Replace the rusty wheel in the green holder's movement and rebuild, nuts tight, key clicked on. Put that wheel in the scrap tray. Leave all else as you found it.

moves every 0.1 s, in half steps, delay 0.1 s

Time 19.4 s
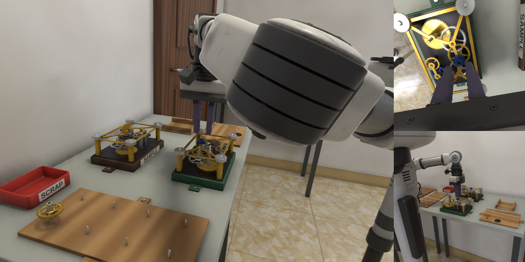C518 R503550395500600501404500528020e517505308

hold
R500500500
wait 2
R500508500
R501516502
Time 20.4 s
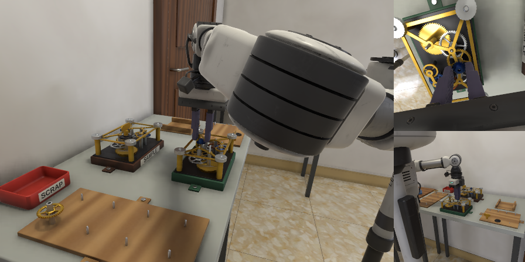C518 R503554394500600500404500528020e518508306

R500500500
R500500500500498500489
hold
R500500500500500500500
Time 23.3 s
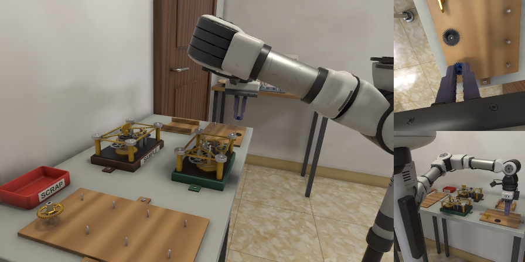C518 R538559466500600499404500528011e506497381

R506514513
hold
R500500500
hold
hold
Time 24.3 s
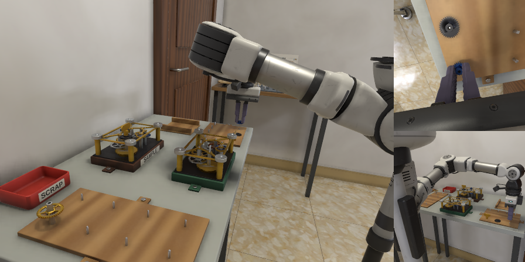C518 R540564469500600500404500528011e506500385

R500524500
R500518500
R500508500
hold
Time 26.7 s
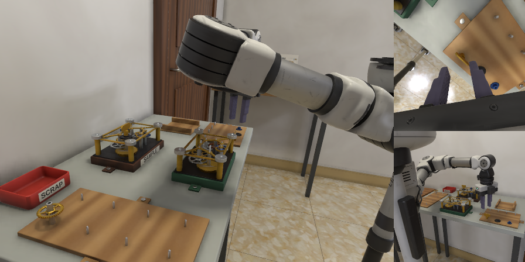C518 R531552436499600500439499579032e502501354

R470484395498572501500e519524388
R470486395498572501500e532510387
R470488392497572499500e544504383
R472490391497568499500e560490382
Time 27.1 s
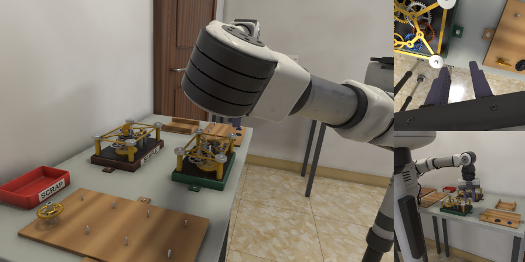C518 R525549413500600501488499599032e506506329

R470492392498564501500e571488384
R470492392498560501500e578494391
R471496394497554499500e584496399
R472502398499544498500e584504414
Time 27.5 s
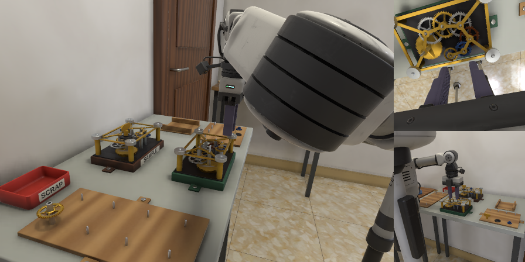C518 R518547390499600501534500594032e521505304

R474506409500532500500e580506429
R481514433498518501500e566494451
R489516459e541494472
R495510482e517500489
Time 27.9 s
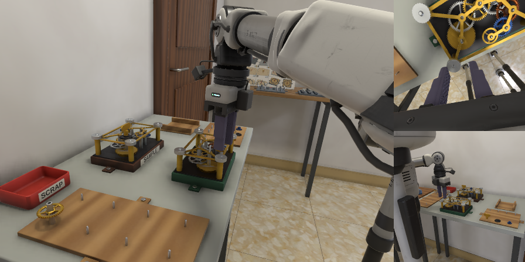C518 R514549373500600500552500586032e538505288

R498504494e503500498
hold
R498500501500500500500
hold
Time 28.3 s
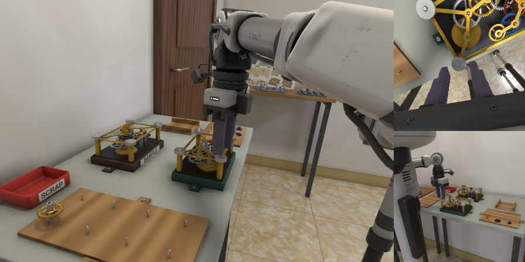C518 R513550371500600500552500586032e540505286

hold
hold
R500510500
R500520500
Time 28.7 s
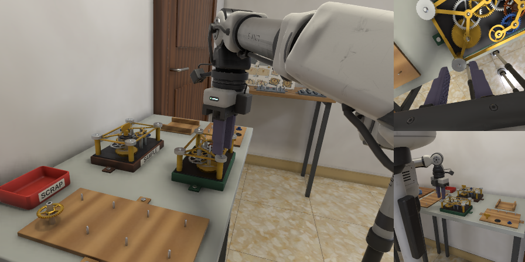C518 R513550371500600500552500586032e540505286

R498524501
R498522501500500500480
hold
hold
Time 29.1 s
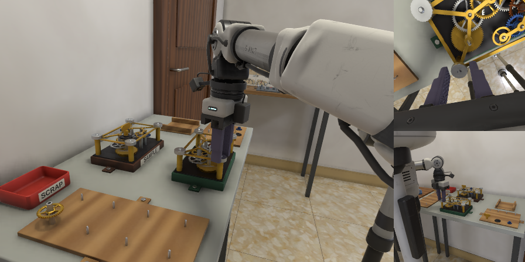C518 R513555371500600500552500586032e539507286

R500500500
hold
hold
R501500502500492500500
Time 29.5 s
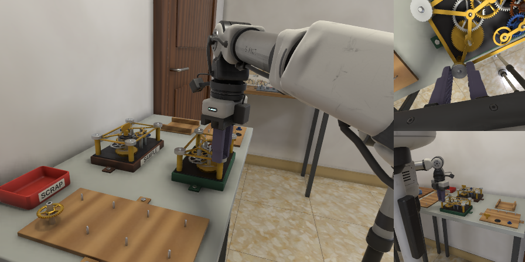C518 R513555371500600500552500586023e539507286

R501500502500454500500
R501500502502410499500
R501500502502388499500e523446501
R501500502502386499500
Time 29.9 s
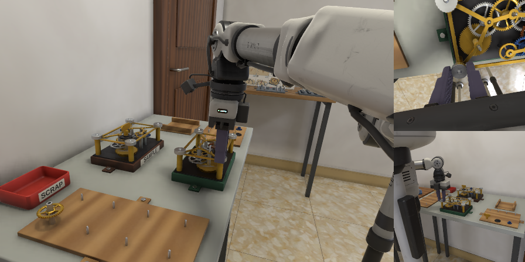C518 R513555371500600500510500599023e540504286

R501500502502386499500e518460505
R501500502503386501500e509484503
R501500502503386501500e502504499
R501500502503386501500e502502499
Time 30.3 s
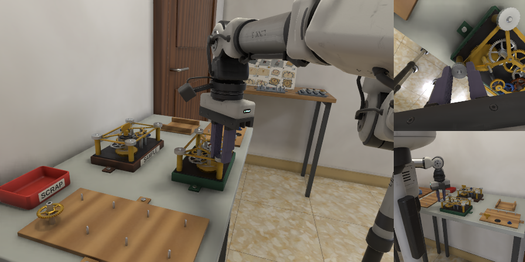C518 R513555371500600499433500574023e544495287

R499500503503384501500e499508498
R499500503503384501500e500504500
R499500503501386502500e499504498
R499500503501386502500e503496498
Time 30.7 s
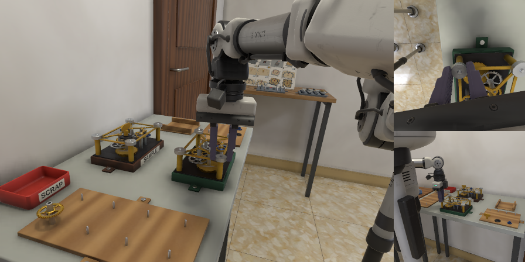C518 R513555371501600499400501498023e544495287

R499500503501386502500e503498498
R499500503501386502500e501504497
R499500503501386502500e502498499
R499500503501386502500e499504498
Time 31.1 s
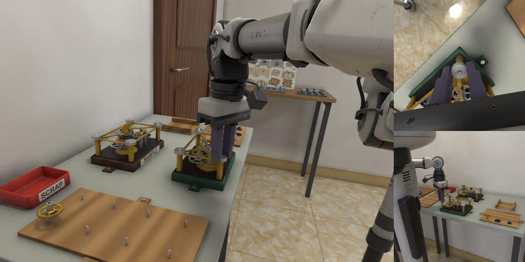C518 R513554371501600500435500424023e544495287

R498500501501384502500e502502499
R498500501501384502500e500504500
R498500501499386503500e497504499
R498500501501386502500e499500503
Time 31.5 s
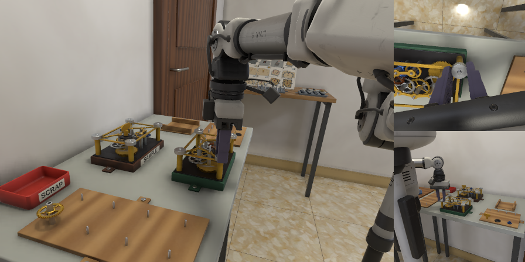C518 R513554371501600500515500401023e544495287

R498500501501386502500e498504501
R498500501501386502500e503496501
R498500501501386502500e506488501
R498500501501394502510e504492502
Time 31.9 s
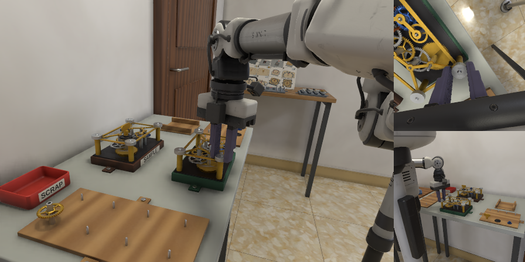C518 R513554371500600500584500445023e544495287

R498500501501432502507
hold
R500500500500496500500
R502500499500508500500
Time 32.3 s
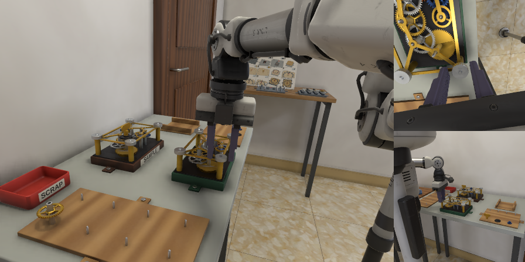C518 R513554372500600500599500483033e545493287

R502502499500548500500
R500502500500590500500e480550492
R498500501500610500500
R498500501500612500500
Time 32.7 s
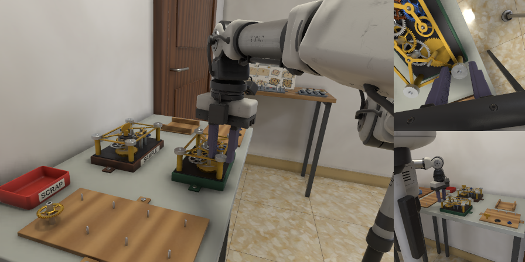C518 R513555372500600500582500442030e543499286

R500500500498614501500e478552500
R500500500498614501500
R500500500500614500500e494518499
R500500500500614500500
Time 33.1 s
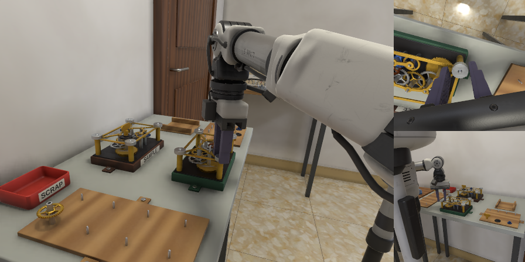C518 R513555372500600500511500401030e538510286

R502500499498614501500e500500500
R500502500500614500500e499500503
R500500500500612500500e503494501
R500500500500612500500e498504501
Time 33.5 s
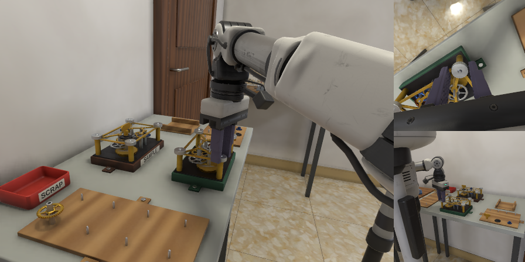C518 R513555372500600500433500426030e538511286

R500500500498614501500e501492502
R500500500500614500500e500502500
R500500500499614498500e500496500
R500500500500614500500e498504501
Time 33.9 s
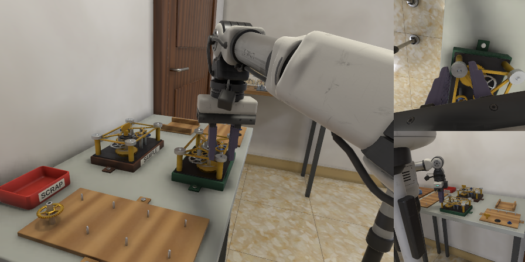C518 R513555372500600500400500501030e538510286

R500500500498614501500e502494499
R500500500500614500500e500502500
R500500500500614500500e503494501
R500500500500614500500e498504501
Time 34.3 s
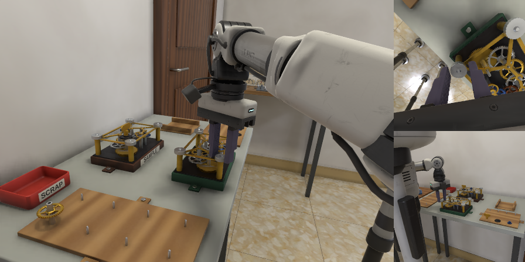C518 R513555372500600500434500576030e538510286

R500500500498614501500e497502502
R500500500498614501500e498502501
R500500500500614500500e500502500
R500500500499614498500e498498501
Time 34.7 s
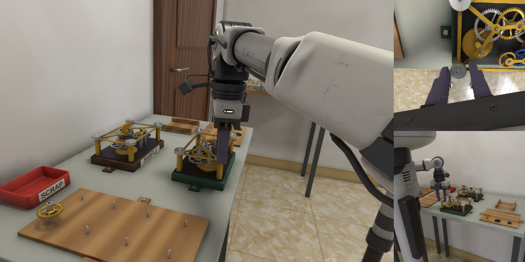C518 R513555372500600500513500599030e538510286

R500500500500614500500
R500500500500606500489
R500500500500566500500
R500500500498524501500
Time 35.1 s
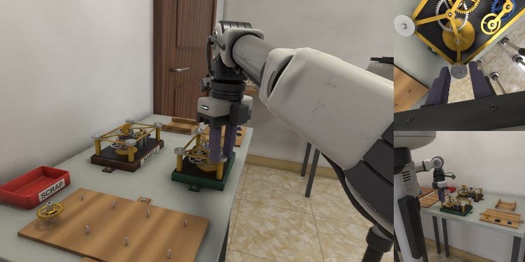C518 R513555372500600501579500561030e536515286

hold
R500500500500500500500
hold
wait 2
R500500500500452500500
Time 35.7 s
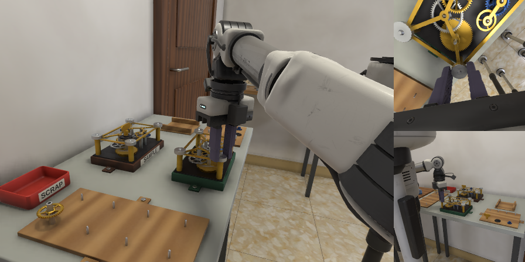C518 R513554371500600500582500557024e536516287

R500500500502406499500e518456495
R500500500502388499500
R501500502500386500500
R501500502500386500500
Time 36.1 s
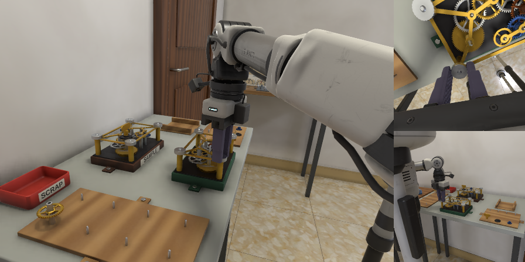C518 R513554371500600500540500592024e539508286

R501500502502386499500
R501500502502386499500e525444505
R501500502501386502500e517464503
R501500502501388502500e508484502
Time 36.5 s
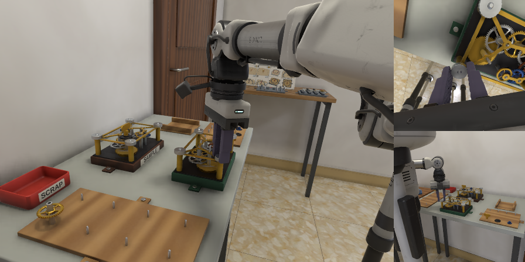C518 R513554371500600500457500591024e543497287

R501500502502388499500e502496499
R501500502503386501500e503496501
R499500503503386501500e499506498
R499500503503386501500e500504500
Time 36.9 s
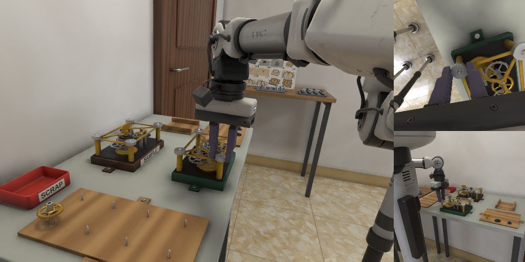C518 R513554371500600499404500529024e544495287

R499500503503386501500e498506501
R499500503501386502500e497506499
R499500503501386502500e498502501
R499500503503386501500e498506501
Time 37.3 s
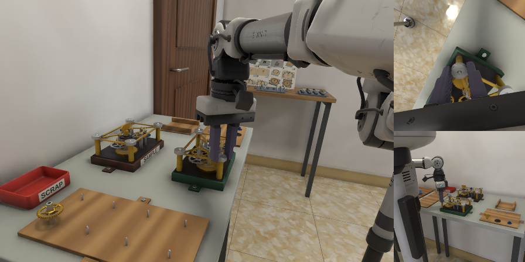C518 R513554371500600500415500447024e544495287

R499500503503386501500e503496501
R498500501501386502500e500500500
R498500501500386500500e501494502
R498500501502386499500e497506499
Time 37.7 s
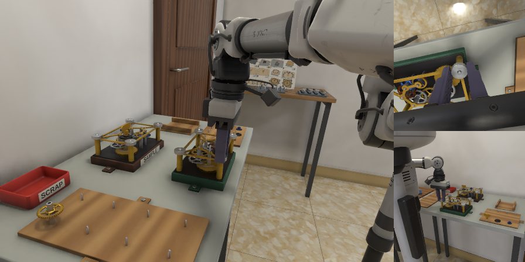C518 R513554371500600500483500401024e544495287

R498500501501386502500e499502498
R498500501501386502500e500502500
R498500501501386502500e499506498
R498500501500386500500e500498500
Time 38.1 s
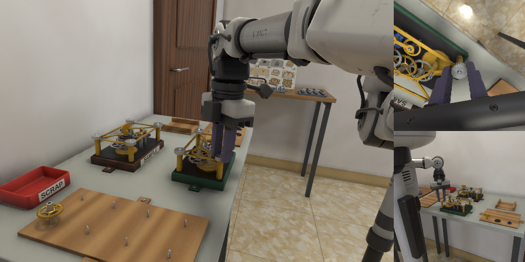C518 R513554371500600500563500422024e544495287

R498500501500394500510
R498500501501434502506
R500500500501476502500
hold
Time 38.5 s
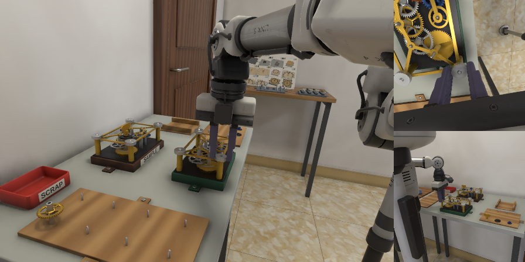C518 R513554372500600500598500481024e546491288

R500500500500508500500
R500500500500548500500
R500500500499590498500e477550491
R500500500499610498500
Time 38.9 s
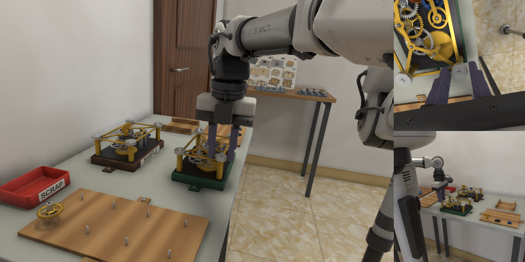C518 R513554372500600500595501469030e545493287

R500500500500612500500
R500500500500614500500
R500500500498614501500e477552501
R500500500498614501500
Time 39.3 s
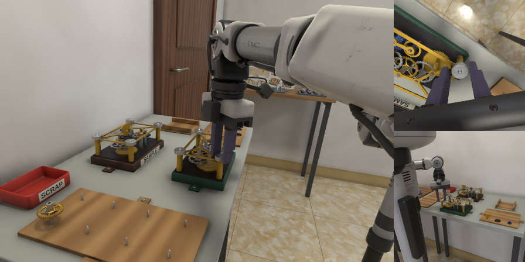C518 R513554372500600500541500409030e540505286

R500502500500614500500e494516502
R500500500500614500500e500502500
R500500500500612500500e503492501
R500500500500612500500e500502500
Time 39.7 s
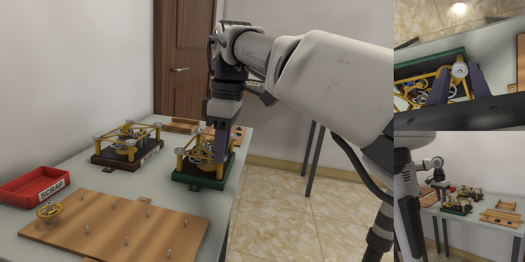C518 R513554371500600500459500409030e538510286

R499500498500614500500e503498498
R500500500500614500500e498504501
R500500500498614501500e499494503
R500500500498614501500e498502501
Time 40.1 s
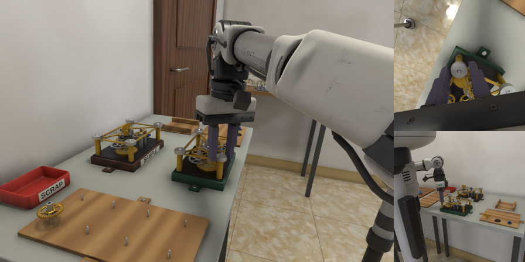C518 R513554371500600500405500470030e538510286

R500500500500614500500e503494501
R500500500500614500500e500502500
R500500500500614500500e502498499
R500500500499614498500e497502502
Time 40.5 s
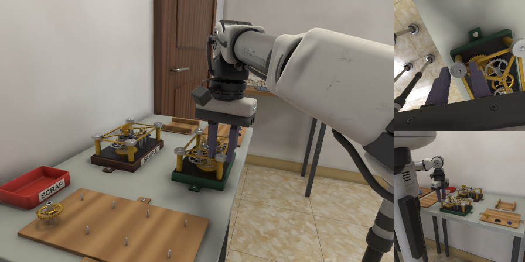C518 R513554371499600500414499551030e538510286

R500500500497614499500e500492500
R500500500500614500500e498504501
R500500500500614500500e503496498
R500500500500614500500
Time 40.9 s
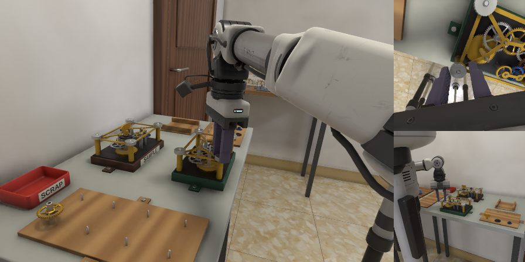C518 R513554372500600500482500598030e538510286

R500500500498614501500e498500501
R500500500500614500500e498504501
R500500500500604500489
R500500500500566500500
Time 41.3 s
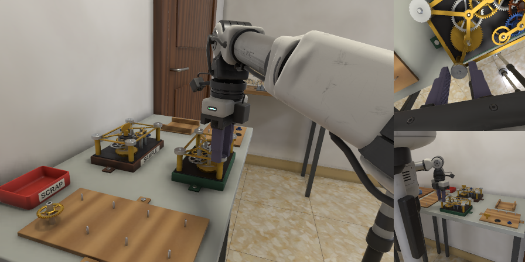C518 R513554371500600500562500579030e538511286

hold
R500500500500504500500
hold
hold
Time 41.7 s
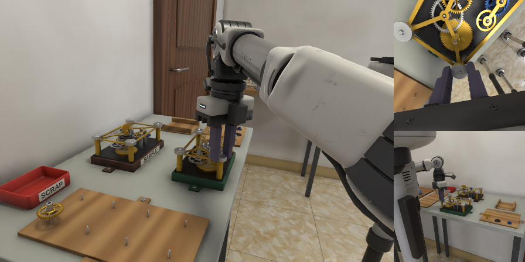C518 R513554371500600500582500557024e536514286

R500500500500454500500
R500500500500406500500e516454499
R500500500500386500500
R501500502500386500500
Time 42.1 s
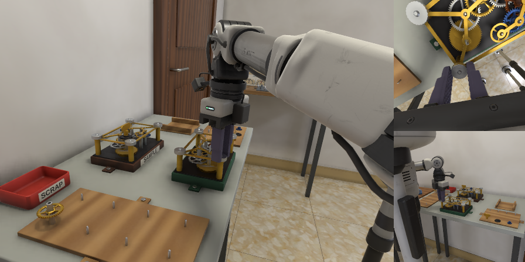C518 R513554371500600500549500587024e538510286

R501500502500386500500
R501500502500386500500e523444501
R501500502502388499500
R501500502502388499500e510480500
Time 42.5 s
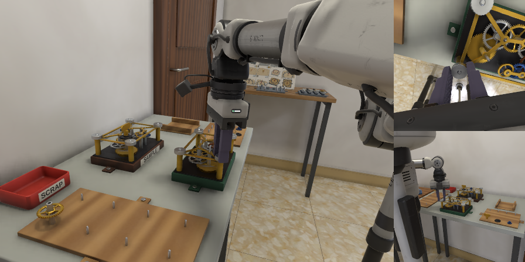C518 R513554371500600500467500595024e542499286

R501500502501386502500e506490501
R501500502501386502500e502500499
R501500502503386501500e500504500
R499500503503386501500e500502500
